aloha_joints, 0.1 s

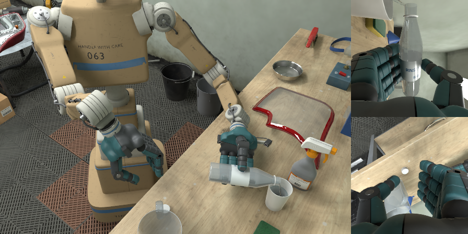R joints 67 -6 65 26 -105 -75, 656 104 149, 15 41 -90, -35 87 34, 47, tips 0 -38 181, 43 34 184, 14 34 184, -14 34 184, -43 34 184. L joints 11 42 91 -85 15 -50, 704 403 138, 96 -27 2, -1 4 100, 47, tips 0 41 179, 43 -32 183, 14 -32 183, -14 -32 183, -43 -32 183. Torso joints 495. Camera 1255 111 928, -72 11 -68, 15 99 0
[0.191, 0.730, 1.595, -1.489, 0.254, -0.867, 0.30, 0.000, 0.041, 0.179, 0.043, -0.032, 0.183, 0.014, -0.032, 0.183, -0.014, -0.032, 0.183, -0.043, -0.032, 0.183, 1.165, -0.112, 1.138, 0.457, -1.832, -1.301, 0.30, 0.000, -0.038, 0.181, 0.043, 0.034, 0.184, 0.014, 0.034, 0.184, -0.014, 0.034, 0.184, -0.043, 0.034, 0.184, 0.495]

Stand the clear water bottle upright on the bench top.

[0.187, 0.718, 1.579, -1.423, 0.257, -1.026, 0.21, 0.000, 0.014, 0.171, 0.043, -0.019, 0.180, 0.014, -0.019, 0.180, -0.014, -0.019, 0.180, -0.043, -0.019, 0.180, 1.165, -0.112, 1.138, 0.456, -1.832, -1.301, 0.30, 0.000, -0.038, 0.181, 0.043, 0.035, 0.184, 0.014, 0.034, 0.184, -0.014, 0.035, 0.184, -0.043, 0.035, 0.184, 0.495]
